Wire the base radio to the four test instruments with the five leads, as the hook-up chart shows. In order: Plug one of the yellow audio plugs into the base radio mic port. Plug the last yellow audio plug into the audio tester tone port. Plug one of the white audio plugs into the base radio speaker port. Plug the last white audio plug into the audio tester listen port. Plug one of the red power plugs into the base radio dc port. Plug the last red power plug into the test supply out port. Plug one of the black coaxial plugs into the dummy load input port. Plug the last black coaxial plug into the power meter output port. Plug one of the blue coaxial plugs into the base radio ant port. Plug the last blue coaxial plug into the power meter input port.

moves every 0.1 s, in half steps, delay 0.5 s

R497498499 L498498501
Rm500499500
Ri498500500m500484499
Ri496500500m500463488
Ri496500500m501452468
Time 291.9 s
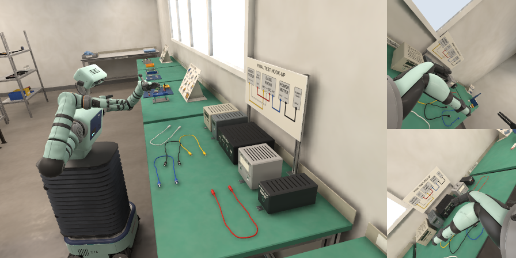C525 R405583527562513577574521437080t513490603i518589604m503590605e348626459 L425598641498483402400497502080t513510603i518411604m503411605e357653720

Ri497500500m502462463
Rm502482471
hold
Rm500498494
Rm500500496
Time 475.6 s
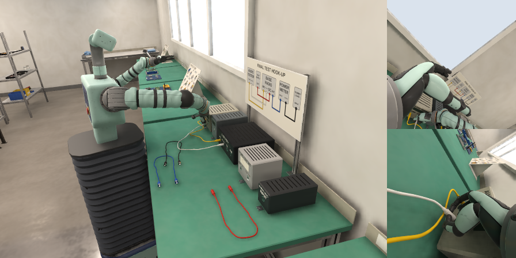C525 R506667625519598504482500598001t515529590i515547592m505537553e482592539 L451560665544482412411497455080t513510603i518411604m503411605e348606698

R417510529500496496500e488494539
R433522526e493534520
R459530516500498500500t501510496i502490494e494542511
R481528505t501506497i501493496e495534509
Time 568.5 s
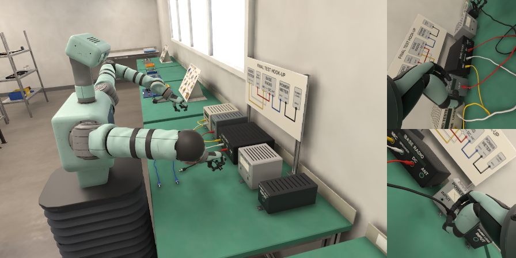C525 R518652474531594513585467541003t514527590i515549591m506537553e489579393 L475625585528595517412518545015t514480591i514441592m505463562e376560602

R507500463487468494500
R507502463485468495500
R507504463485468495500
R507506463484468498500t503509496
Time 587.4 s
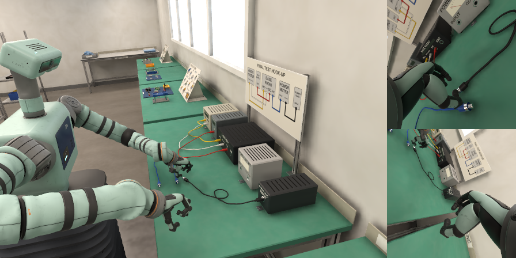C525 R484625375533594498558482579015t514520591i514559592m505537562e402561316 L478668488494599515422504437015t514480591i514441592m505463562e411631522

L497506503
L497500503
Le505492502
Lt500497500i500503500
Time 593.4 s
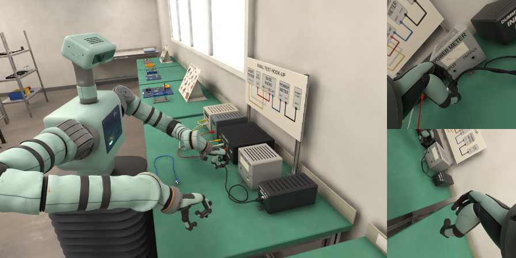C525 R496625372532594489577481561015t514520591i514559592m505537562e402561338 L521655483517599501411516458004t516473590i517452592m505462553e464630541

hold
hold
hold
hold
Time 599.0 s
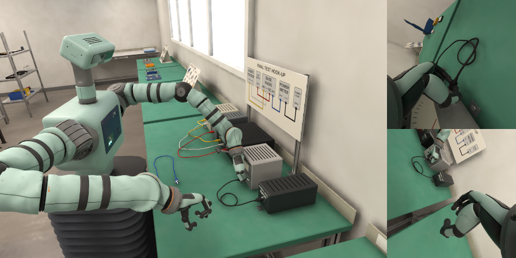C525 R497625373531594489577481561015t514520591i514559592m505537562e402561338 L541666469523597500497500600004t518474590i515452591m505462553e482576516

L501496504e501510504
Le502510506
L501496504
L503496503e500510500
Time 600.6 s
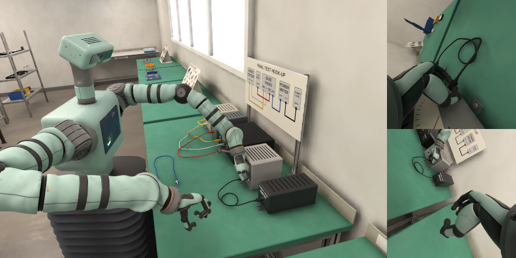C525 R496625373531594489577481561015t514520591i514559592m505537562e403560338 L542666469524597501496500600004t517474591i516452591m505462553e482579519

L514496509e501518502
L516496507e501522497
L518500508e499524498
L519502510e499524498
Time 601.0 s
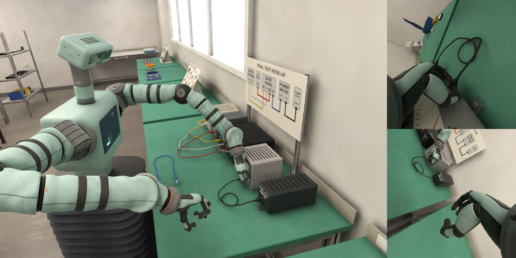C525 R496625372531594489577481561015t514520591i514559592m505537562e403560338 L543666470525597502496499600003t517473590i516452591m505462553e482579519

L520502512e499524498
L520502513e500524500
L523500515e498522501
L525498514e499524498
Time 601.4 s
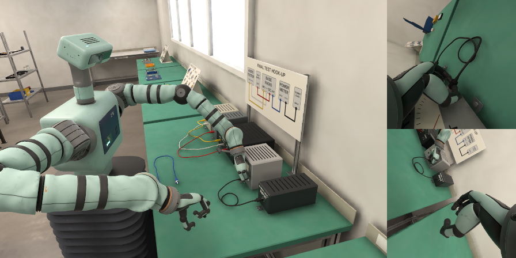C525 R495624373532594489577481561015t514520591i514559592m505537562e403561338 L543666470526597502496499600002t518472590i516452592m505462553e483581520

L527496513e498526494
L525498514e498524494
L523502515e501526491
Le501524491
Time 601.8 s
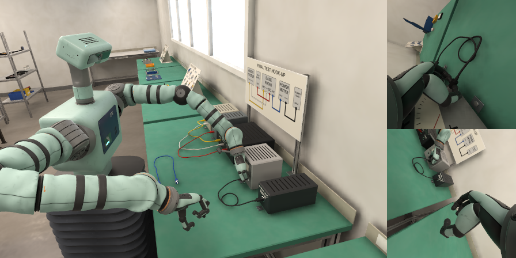C525 R495625372532594489577481561015t514520591i514559592m505537562e403560338 L543666470527596502496499600002t518472590i516451592m505462553e483581521

L522504513
hold
hold
L513504510t497485492i503517489m500500499
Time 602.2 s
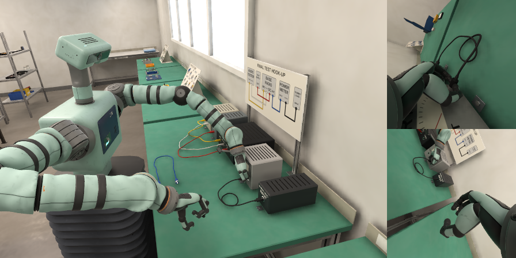C525 R495624372532594489577481561015t514520591i514559592m505537562e403560338 L544665470527596502495500600002t520471590i516451592m505462553e483582522

L503504507t497487493i503515490
L495502504t496488494i502514491
L490500502t497489494i503514492
L489500500498502507500i503513492
Lt498489495i502512493
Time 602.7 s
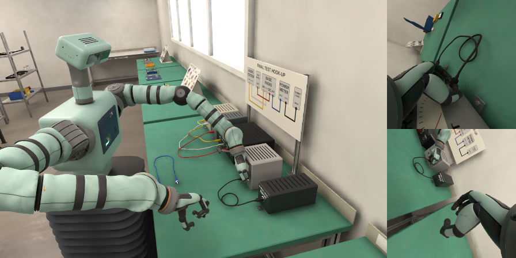C525 R495625372532594489577481561015t514520591i514559592m505537562e403560338 L544665470527596502495499600002t520471590i516451592m505462553e483582522

L491498499
Lt499489495
hold
hold
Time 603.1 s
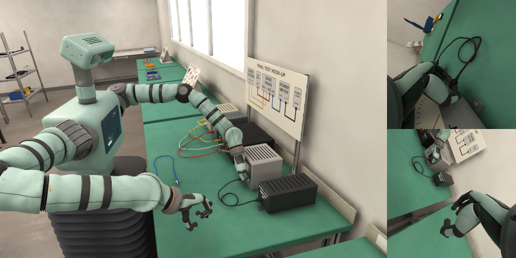C525 R497625373531594489577482561015t514520591i514559592m505537562e403560338 L543666470525597501496500600003t517472590i515451592m505462552e483579523

Lt502490495
hold
R500498504 Lt503490495
R514502518497494499500 L496496501500494500500
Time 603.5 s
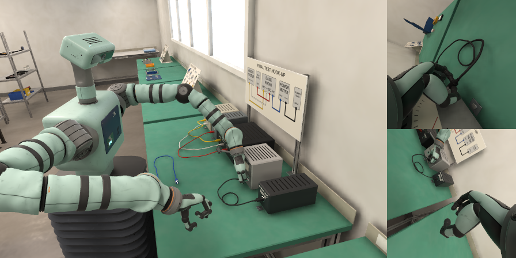C525 R497625373531594489577481561015t514520591i514559592m505537562e402561338 L542666469523597501496500600003t515472590i519451592m505462552e483580523

R532506537496486500500e573458516 L496496501500484500500
R549512554494478502500e598462524 L497496503500476500500
R561516566495474504500e608480528 L497498503499472498500
R565516571496472501500e607500531 L495498504501472497500
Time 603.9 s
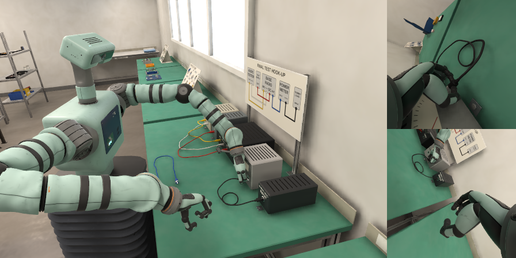C525 R497625373531594489577481561015t514520591i514559592m505537562e403561338 L542666469523597501496500600003t515472590i519451592m505462552e483580523

R565516571496472500500e598518530 L494494502501472497500
R562516570495472498500 L494496502500478500500
R563516572497472497500 L496496501500486500500t503489495
R565516571499472496500 L496496501502492499500
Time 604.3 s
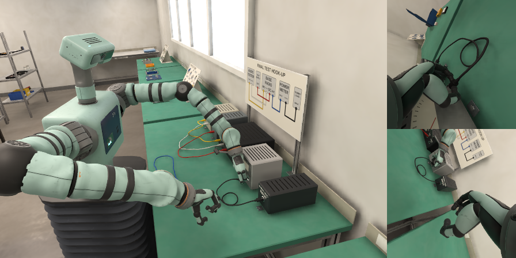C525 R507628383531595490567485572015t514520591i514559592m505537562e422553342 L541666470523597504480500598003t516473590i519451592m505462552e483576523

R565516571497472497500
R565516571496472495500 L499496503500498500500
R564516569495472493500 L499496503
R566516569495472493500
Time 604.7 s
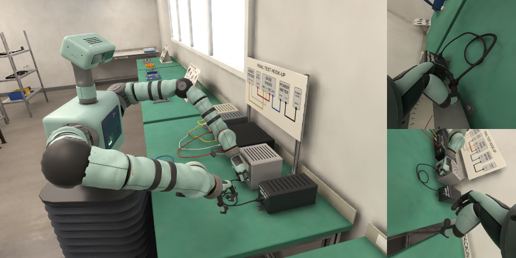C525 R522633398532594494550488585015t514520591i514559592m505537562e441559349 L541666470523597509464500593003t516473590i519451592m505462552e482573521

R566514569494472496500
R563514567493474498500
R560514564493476498500
R548510552495480498500
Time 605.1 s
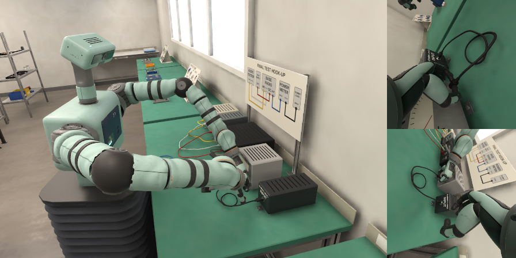C525 R537638414535594499531490595015t514520591i514559592m505537562e457571359 L541666470522597510462499593003t517473590i519451592m505462552e482572521

R532504537497486497500 Lt503489495
R516498519497492497500
R506496509
hold
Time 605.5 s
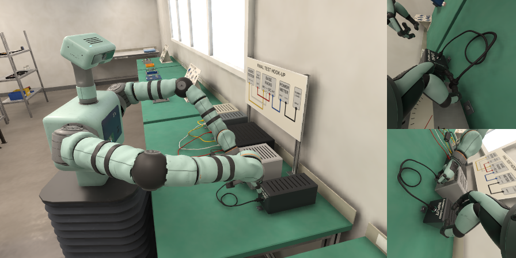C525 R552642428535594502511493599015t514520591i514559592m505537562e471582377 L541666470522597510462499593003t517473590i519451592m505462552e482572521

R496496500500500500500
hold
hold
hold
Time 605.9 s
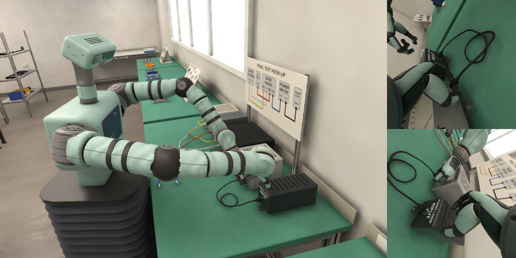C525 R557644434536593503503495600015t514520591i514559592m505537562e475586388 L541666470522597510462500593003t519473590i519452592m505462552e482572521

hold
R494494502
hold
R494496502
hold
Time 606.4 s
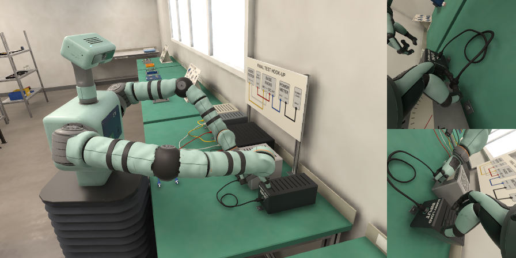C525 R557644434536593503503495600015t514520591i514559592m505537562e475586388 L541666470522597510462500593003t520473590i519452592m505462552e482572521

hold
L480496497
L459498495
L439506505
L426514519
L434524528
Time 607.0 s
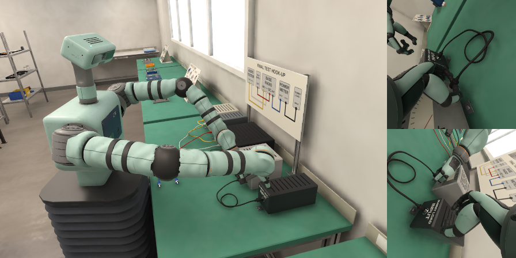C525 R557643434536593503503495600015t514520591i514559592m505537562e475586388 L541666470522597510462500593003t520473590i519452592m505462552e482572521

L450532531
L469532521
L487526510t500492497i499510494
L496514501t500497499i499504498
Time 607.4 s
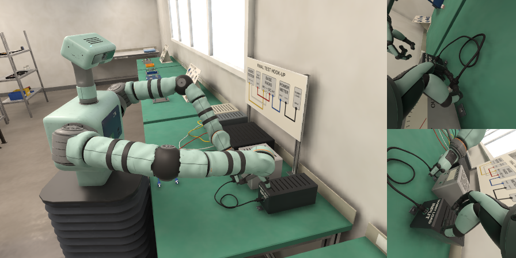C525 R557643434536593503503495600015t514520591i514559592m505537562e475586388 L531667470523597510462500593003t520473590i519452592m505462552e482569527

Lt500501500i499500500
Lt500501500i499498501
Lt500501499i500497500
Lt500502500i501497500
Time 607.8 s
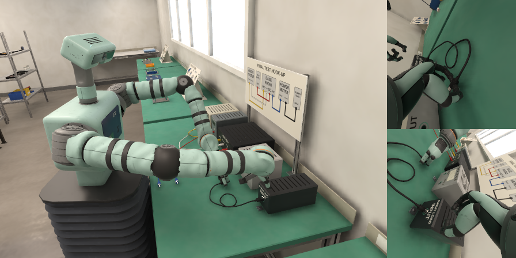C525 R557643434536593503503495600015t514520591i514559592m505537562e475586388 L522674476523597510462500593003t520473590i519452592m505462552e483575534

Lt498506501i499492500m500501503
L498498501t495509502i497489500m500501506
Lt495506501i496488500m500502506
Lt496501499i494491499m500501506
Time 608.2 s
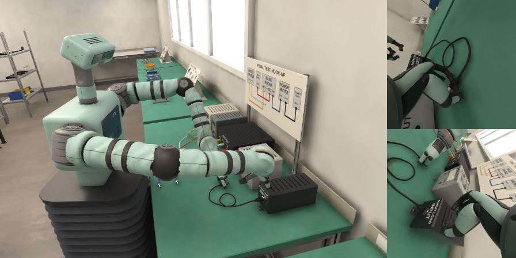C525 R557643434536593503503495600015t514520591i514559592m505537562e475586388 L522675475523597510462500593006t520475590i519451592m505462552e483575534

Lt497498499i495495499m500500505
Lt499497499i498501499
Lt500494499i501508499m500499500
Lt501490497i502513497m500500497
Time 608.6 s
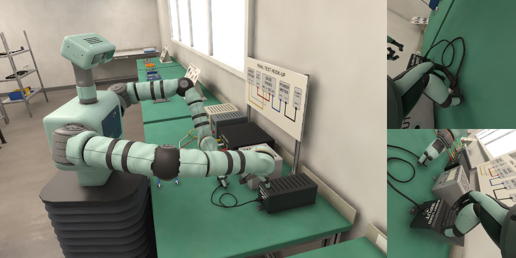C525 R557643434536593503503495600015t514520591i514559592m505537562e475586388 L522675476522597509462500593016t517482591i518443592m505463556e483575534

Lt501490497i502511497
L496496500i501508498m500500497
L490496497t499507501i499494503m500500503
L490498497t499509502i498491504
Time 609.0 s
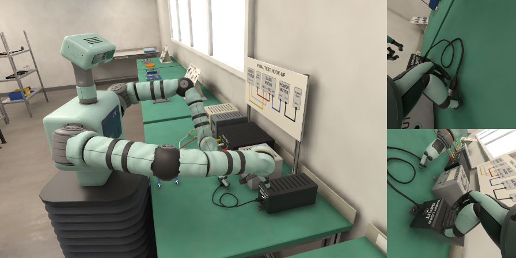C525 R557643434536593503503495600015t514520591i514559592m505537562e475586388 L522675476522597510462500593017t514481590i514437591m505464562e483575534

L490498497t499510502i498490503
Lt500504502i500497501
Lt500500501
Li500501500
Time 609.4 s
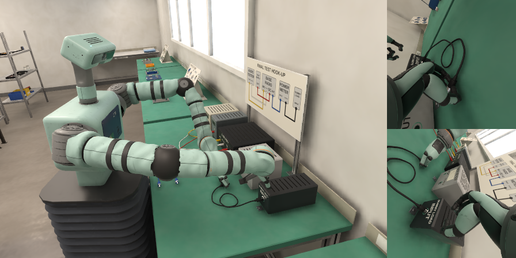C525 R557643434536593503503495600015t514520591i514559592m505537562e475586388 L522675475522597510462500593004t515473589i515448589m505464558e483575534

Li500501500
hold
Li500501500
hold
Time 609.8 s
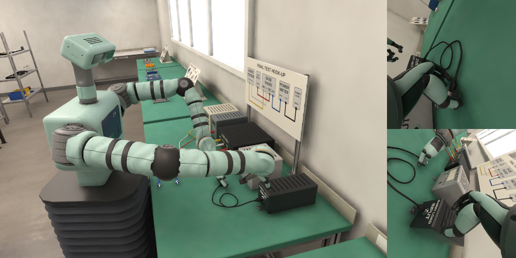C525 R557643434536593503503495600015t514520591i514559592m505537562e475586388 L520675475522597510462500593018t514482591i514440592m505464562e483575534

L498498501500496500500
L496498501500488500500e500496489
L496496501500480500500i500501500
L496496501499472498500
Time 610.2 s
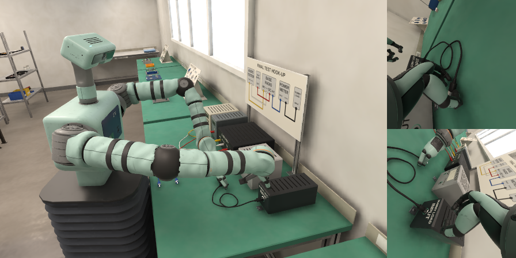C525 R557643434536593503503495600015t514520591i514559592m505537562e475586388 L520675475522597510462500593016t514481591i514440592m505464562e483575534

L494498502499466498500
L494498502500466500500i500499500
L496496501500470500500i500499500e500494474
L496496501500476500500
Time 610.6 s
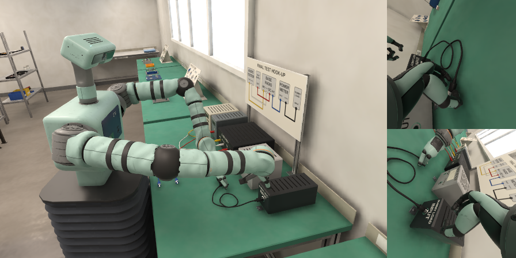C525 R557643434536593503503495600015t514520591i514559592m505537562e475586388 L520675475522597511457500590015t514480591i514441592m505464562e483574532

L496496500502484499500
L498498501502492499500
L498498501500496500500
hold
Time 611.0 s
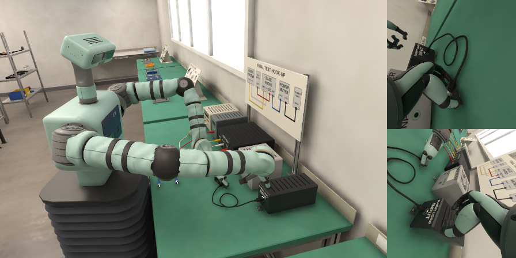C525 R557643434536593503503495600015t514520591i514559592m505537562e475586388 L520675475519597515436500577015t514480591i514442592m505464562e483573529

hold
L496496501500498500500
L494496502500494500500t500497500i500503500
Lt501495500i501505500
